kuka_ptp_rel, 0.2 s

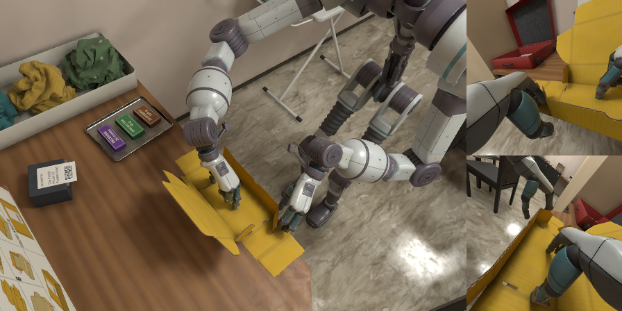R joints 68 33 -58 86 82 -66 -50, 699 -48 802, 1 0 -100, 4 100 0, 68, tips 22 -2 153, 21 118 155, 8 54 93. L joints 20 14 -25 123 -25 -82 72, 602 131 805, 33 -14 -94, -74 -66 -16, 50, tips 21 -22 153, 29 -92 154, 6 -92 154. Torso joints 495. Base. Camera 1148 366 1895, -43 -38 -82, -76 64 10

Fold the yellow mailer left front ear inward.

R: GRIP(64.1)
L: PTP_REL {A1 3.25, A2 -1.58, A3 1.75, A4 -1.35, A5 6.87, A6 -4.04, A7 -3.52}
L: GRIP(31.9)
L: SET_thumb({thumb_x 0.1, thumb_y -5.7, thumb_z 0.0})
L: SET_index({index_x 0.8, index_y 7.0, index_z 0.1})
L: SET_middle({middle_x 0.0, middle_y 7.4, middle_z 0.0})
